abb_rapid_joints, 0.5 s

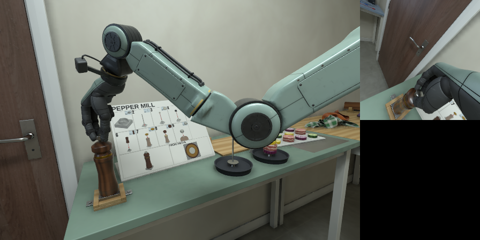R joints -13 51 80 -15 -97 21, 810 136 203, 0 2 -100, 97 -24 -1, 16, tips 19 39 148, 31 74 150, 8 74 150, -14 52 68. Torso joints 589. Base. Camera 404 488 325, 40 -90 -19, -92 -39 -6
MoveAbsJ [-13.3,51.1,80.3,-15.2,-97.2,20.9], vmax, fine, tool0;
g_MoveTo 15.6;
Set_thumb [19.3,39.0,148.3];
Set_index [31.1,73.5,149.7];
Set_middle [8.3,73.9,149.8];
Set_ring [-13.6,51.7,67.6];
Set_torso [588.5];
Set_base [0.0,0.0,0.0];

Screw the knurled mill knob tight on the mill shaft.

MoveAbsJ [-19.5,60.3,60.5,-37.6,-106.8,60.8], vmax, fine, tool0;
g_MoveTo 0.7;
Set_thumb [20.7,53.5,143.7];
Set_index [29.8,66.7,147.6];
Set_middle [8.0,66.7,146.7];
Set_ring [-13.6,51.8,67.5];
